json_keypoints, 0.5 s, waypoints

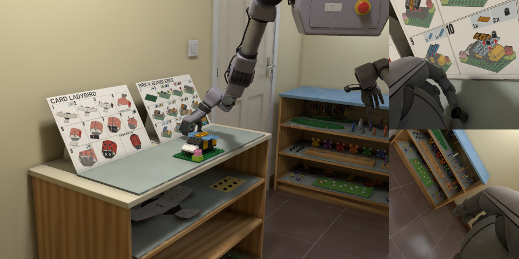R 377 -259 972, 3 -32 -95, 96 -24 11, 96, tips 15 -12 123, 26 105 124, 5 106 125, -16 106 122, -40 102 103. L 428 521 821, 0 0 -100, 23 -97 0, 8, tips 16 -31 108, 22 -63 109, 5 -44 74, -11 -40 66, -27 -38 60. Base. Camera -1499 333 1361, 96 8 -25, 9 -100 1
{"right": {"points": [373.6, -221.5, 1086.2, 320.9, -245.4, 966.2, 432.7, -273.4, 978.6], "thumb": [15.0, -12.1, 123.1], "index": [25.9, 105.4, 124.4], "middle": [5.0, 106.3, 125.3], "ring": [-16.1, 106.2, 121.7], "little": [-39.7, 102.0, 103.2]}, "left": {"points": [427.9, 520.8, 941.3, 431.1, 507.8, 821.3, 424.7, 534.6, 821.4], "thumb": [15.6, -30.7, 108.5], "index": [22.3, -62.9, 109.3], "middle": [5.0, -43.7, 74.3], "ring": [-11.3, -40.1, 66.0], "little": [-27.0, -37.6, 59.5]}, "base": [0.0, 0.0, 0.000]}

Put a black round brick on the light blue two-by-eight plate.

{"right": {"points": [373.5, -221.3, 1086.1, 320.8, -245.2, 966.0, 432.6, -273.2, 978.5], "thumb": [15.0, -12.0, 123.1]}, "left": {"points": [427.4, 520.8, 937.5, 430.3, 510.6, 817.5, 425.0, 532.4, 817.6], "thumb": [16.5, -34.1, 106.6], "index": [22.0, -56.5, 107.9], "middle": [5.0, -43.7, 71.3], "ring": [-11.3, -40.1, 63.0], "little": [-27.0, -37.6, 57.5]}, "base": [-0.1, 0.0, 0.000]}
